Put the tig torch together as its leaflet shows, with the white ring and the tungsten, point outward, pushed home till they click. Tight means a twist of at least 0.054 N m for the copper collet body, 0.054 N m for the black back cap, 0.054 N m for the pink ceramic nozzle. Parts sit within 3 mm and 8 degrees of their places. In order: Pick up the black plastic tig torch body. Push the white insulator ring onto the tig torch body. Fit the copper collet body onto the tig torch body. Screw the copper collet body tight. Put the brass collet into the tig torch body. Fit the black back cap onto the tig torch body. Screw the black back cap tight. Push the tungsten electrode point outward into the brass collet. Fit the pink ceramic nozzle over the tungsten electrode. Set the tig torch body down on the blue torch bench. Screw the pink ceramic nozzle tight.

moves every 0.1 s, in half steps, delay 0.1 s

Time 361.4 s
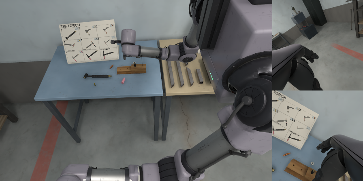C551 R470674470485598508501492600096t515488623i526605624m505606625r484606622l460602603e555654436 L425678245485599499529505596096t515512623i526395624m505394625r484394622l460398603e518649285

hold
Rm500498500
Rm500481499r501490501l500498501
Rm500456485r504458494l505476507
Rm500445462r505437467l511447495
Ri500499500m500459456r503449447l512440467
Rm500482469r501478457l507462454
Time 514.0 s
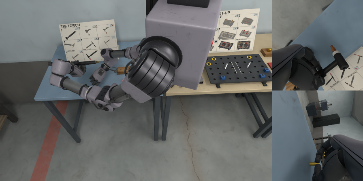C551 R407732455430571493486477404000t515537608i521552609m505543568r489540560l473537555e503658453 L398679451510520598497402520015t516469624i522440625m505440625r488440621l470445609e460652363

R497468501t502507497i500494497m500500497r500501498l500501498 Lr499503499
R488454507497504498500 Lr499503499
R479440517493510496500 Lr499503499
R465426532490518493500t502506497i500495497m500501498r500501499l500501498 Lr499503499
R457418543488522490500t501504498i500497498m500501499l500501499 Lr499503499
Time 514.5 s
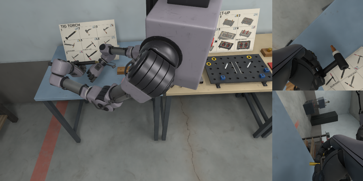C551 R404720457431573494481475405000t515537608i521552610m505544564r488541557l473538553e506660451 L398679451510520598497402520015t516469624i522440625m505440625r488440621l470445609e459652363

R459402555489522488500m500501500r500501500 Lr499503499
R469396558491520489500m500500502r500500501l500500501 Lr499503499
R473390545491518492500m500500503r500500502l500500502 Lr499503499
R471390522493514496500 Lr499503499
R462390492494512506500i500496498m500500501 Lr499503499
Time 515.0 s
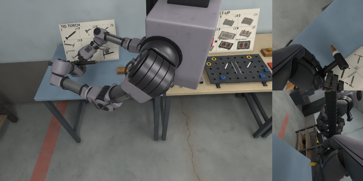C551 R395692471438579500461468414000t515537608i521552610m505544566r488542558l473539553e503657456 L398679451510520598497402520015t516469624i522440625m505440625r488440621l470445609e459652363

R455400466492508516500t502505498m500500499 Lt504462481r499503499
R458414455492506519500i500495498r500500499l500500499 Lr499503499
R462422456492504519500t502506497i500495497m500500498r500501498l500501498 Lr499503499
R470446459492504516500m500500498 Lr499503499
R479472467494504513500r500501498 Lr499503499
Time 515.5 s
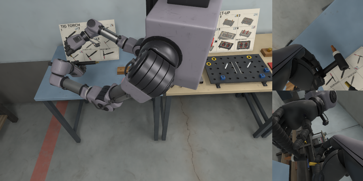C551 R384667461428569499460457419000t515537608i521552610m505544565r488542557l472540552e498655450 L398679451510520598497402520015t515469624i522440625m505440625r488440621l470445609e460652363

R488502478497500508500l500500499 Lt505462481r499503499
R493522488m500501499 Lr499503499
R499518494499500502500 Lr499503499
R499506497 Lr499503499
Lr499503499
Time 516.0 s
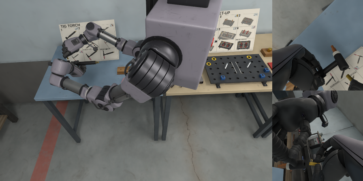C551 R381668457425566498462453420000t515537608i521552610m505545563r488543556l472540551e497656446 L398679451510520598497402520015t515469624i522440625m505440625r488440622l470445609e460652363

Lr499503499
Lt506462481r499503499
R502500501502502504500 Lr499503499
R503500499503504509500 Lr499503499
R504502498505504515500 Lr499503499
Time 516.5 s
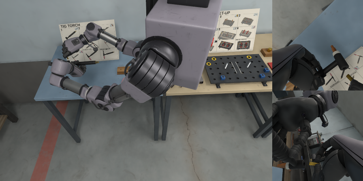C551 R381668457423564499462453420000t515537608i521552610m505545563r488543556l472540551e498656445 L398679451510520598497402520015t515469624i522439625m505440625r488440621l470445609e460652363

R504502498506504520500 Lr499503499
R503500499506506523500 Lr499503499
R503500499506506523500 Lr499503499
R503500499506506520500 Lr499503499
R503502499506506516500 Lr499503499
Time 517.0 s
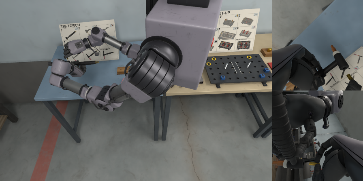C551 R382667457412548506467451419000t515537608i521552610m505545563r488543556l472540551e503660443 L398679451510520598497402520015t515469624i522439625m505440625r488440621l470445609e459652363

R501500498504504512500 Lr499503499
R501500498502502508500 Lr499503499
R500500500501500506500 Lr499503499
Lr499503499
Lr499503499
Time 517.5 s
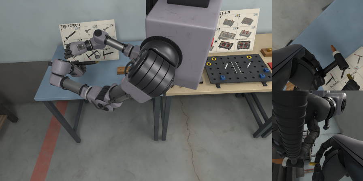C551 R382667457409540510470450419000t515537608i521552610m505545563r488543556l472540551e506661442 L398679451510520598497402520015t515469624i522439625m505440625r488440621l470445609e459652363

Li498523490r499503499
Lr499503499
R498506499499500497500 Lr499503499
R497510498 Lr499503499
R497512498499498497500 Lr499503499
R498510499 Lr499503499
R498508499498500499500 Lr499503499
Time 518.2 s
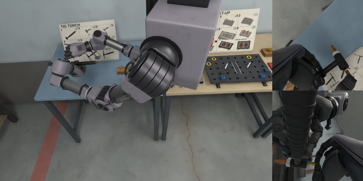C551 R381670456409541509470450419000t515537608i521552610m505545563r488543556l472540551e506661442 L398679451510520598497402520015t515469624i522439626m505440625r488440621l470445609e460652363

R499506497 Lr499503499
R499504497 Lm500513494r499503499
Lr499503499
R500502500 Lr499503499
Lr499503499
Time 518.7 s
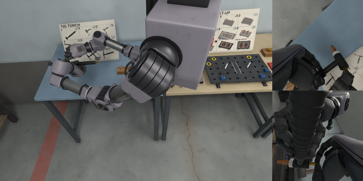C551 R381671456409542509469450419000t515537608i521552610m505545563r488543556l472540551e506661442 L398679451510520598497402520015t515469624i522439626m505440625r488440621l470445609e460652363

Lr499503499
R500500500 Lr499502500
R498500499 Lr499502500
R497500501 Lr499503499
R499500502 Lr499504499
R501500503 Lr499503499
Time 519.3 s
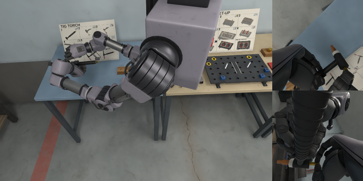C551 R381671456409542509469450419000t515537608i521552610m505545563r488543556l472540551e505661442 L398679451510520598497402520015t516469624i522439626m505440625r488440622l470445609e460652363

Lr499503499
R501502498 Lr499503499
Lr499503499
R498502499 Lr499503499
Lr499503499
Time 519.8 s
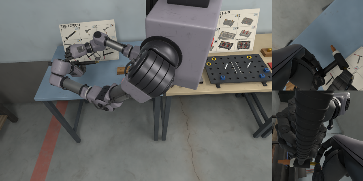C551 R381671456409542509469450419000t515537608i521552610m505545563r488543556l472540551e506661442 L398679451510520598497402520015t516469624i522439626m505440625r488440622l470445609e459652363

Rt501505498i500496498 Lr499503499
Lr499503499
Rm500499501 Lr499503499
R500500500r500500501 Lr499503499
R500502500 Lr499503499
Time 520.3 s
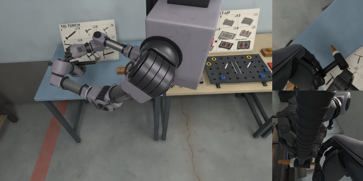C551 R381672456409542509469450419000t515537608i521552610m505545563r488543556l472540551e505661442 L398679451510520598497402520015t516469624i522439626m505440625r488440622l470445609e460652363

R501506498 Lr499503499
R499508497 Lr499503499
R498506499 Lr499503499
R498504499 Lr499503499
R500504500 Lr499503499
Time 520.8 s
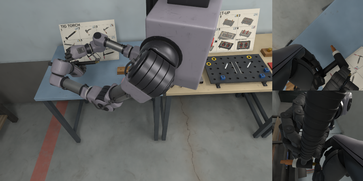C551 R381673455409542509469450419000t515537608i521552610m505544564r488543557l472540551e505661442 L398679451510520598497402520015t516469624i522439626m505440625r488440622l470445609e460652363

Lr499503499
R500502500 Lr499503499
Lr499503499
Lr499503499
Rt501504498i500497498 Lr499503499
Rt500501499i500499499 Lr499503499
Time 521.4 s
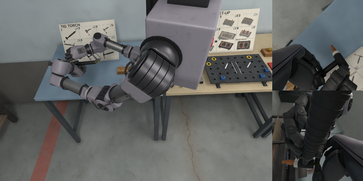C551 R381674455409542509469450419000t515537608i521552610m505544564r488543557l472540551e506661442 L398679451510520598497402520015t516469624i522439626m505440625r488440622l470445609e460652363

R501500503t500499500i500501500 Lr499503499
Lr499503499
R501502503t500499500i500501500 Lr499503499
Rt500498500i500501500 Lr499503499
Rt500497500i500503500 Lr499503499
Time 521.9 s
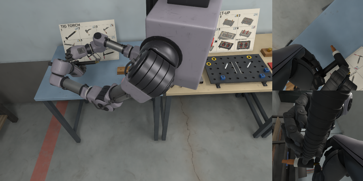C551 R381674456409542509469450419000t515536608i521554610m505544564r488543557l472540551e506661442 L398679451510520598497402520015t516469624i522439626m505440625r488440622l470445609e460652363

R500496500t500494500i501508500m500499503r500499503l500499502 Lr499503499
R501492503t500491500i501511500m500500506r500498506l501498505 Lr499503499
R502484504t501493500m500499507r500498507l501498506 Lt505463482r499503499
R503474507t500497500m500500506l500499505 Lr499503499
R503462509m500500504r500499503l500500504 Lr499503499
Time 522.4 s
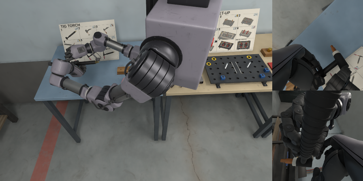C551 R381672456409542509469450419012t515527608i522564610m505544569r489541562l473538555e506661442 L398679451510520598497402520015t516469624i522439626m505440625r488440622l470445609e459652363

R505454511t500501500m500500503 Lr499503499
R503456509r500500501 Lr499503499
R502462508r500500501 Lr499503499
R501478506 Lr499503499
Lr499503499
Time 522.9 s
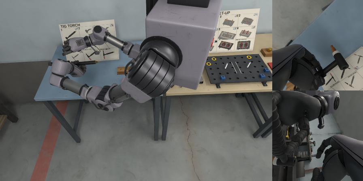C551 R382661459409542509469450419012t515527608i523566610m505543574r489540565l473538559e505661443 L398679451510520598497402520015t516469624i522439626m505440625r488440622l470445609e459652363

Lr499503499
R500500500 Lr499503499
Lr499503499
Rt500497504i500504505 Lr499503499
Rt499487512i501516514 Lr499503499
Rt500475516i503530515 Lr499503499
Rt501471511i503530509 Lr499503499
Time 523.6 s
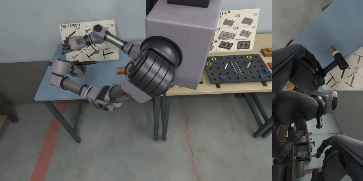C551 R383660459409542509469450419019t515523613i523572617m505543574r489540566l473538559e505661443 L398679451510520598497402520015t516469624i522439626m505440625r488440622l470445609e460652363

Rt501474503i502522501 Lr499503499
Lr499503499
Rt499492498 Lr499503499
Rt500497499 Lr499503499
Lr499503499
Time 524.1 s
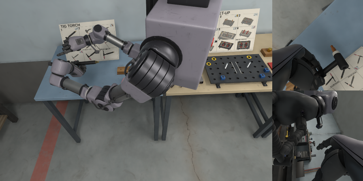C551 R383660459409542509469450419070t515489623i526605625m505543574r489540566l473538559e505661443 L398679451510520598497402520015t516469624i522439626m505440625r488440622l470445609e460652363

Lr499503499
Lr499503499
Lr499503499
Lr499503499
Lr499503499
Lr499503499
Lr499503499
Lr499503499
Lr499503499
Lr499503499
Lr499503499
Lr499503499
Lr499503499
Lr499503499
Lr499503499
Lr499503499
Lr499503499
R506510506498496496500t499508501i499493501 L503496495501498498500r499503499
R517526514492490487500t500512501i499490501 L509490489507492497500r499503499
R532540528485484476500t500514501i499488501 L515486484511488498500r499503499
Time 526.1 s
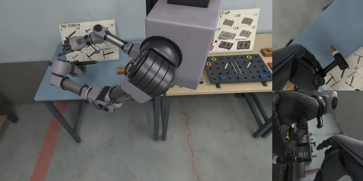C551 R383662459410544506470449419065t515492624i525600625m505543574r489540566l473538559e505661444 L398679450508519598496402519015t516469624i522439626m505440625r488440622l470445609e460653363

R546550540480480468500t500512500i499490500 L523482479514486497500r499503499
R556552549475478462500t500511500i499489500 L529472474516484494500r499503499
R571554559469478456500t500511500i499489500 L535462468519484489500r499503499
R579554562468482455500t500511500i499489500 L538452468522486485500r499503499
R585556561465488451500t500511500i499489500 L541446467524488482500r499503499
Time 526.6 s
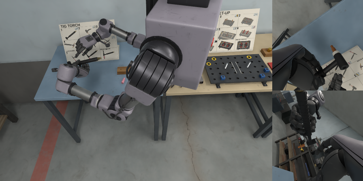C551 R400677471432570477465442426037t515511624i524582626m505543574r489540566l473538559e510658463 L406670443494504600487401503015t516469624i522439626m505440625r488440622l470445609e472661356

R587558557463494447500t500509500i499489500 L542442465524492478500r499503499
R589558554463498447500t500508500i500495500 L544440467522496474500r499503499
R591560551460502445500t500502500i500495500 L548438467522500474500r499503499
R596560547459506442500t500502500 L551438469523504472500r499503499
R599558546460510440500t500499500 L553440470521508471500r499503499
